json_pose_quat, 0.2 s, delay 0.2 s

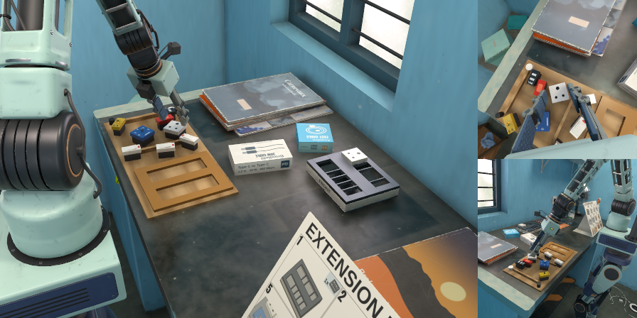R 338 448 76, 32 29 -90, 67 -75 -1, 50. Base. Camera 63 -614 705, 32 75 -58, 92 -40 0
{"arm": {"position": [0.338, 0.448, 0.076], "rotation": [0.082, -0.912, -0.347, -0.205], "gripper": 0.050}, "base": [0.000, 0.000, 0.000]}

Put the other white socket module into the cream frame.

{"arm": {"position": [0.338, 0.447, 0.057], "gripper": 0.032}}
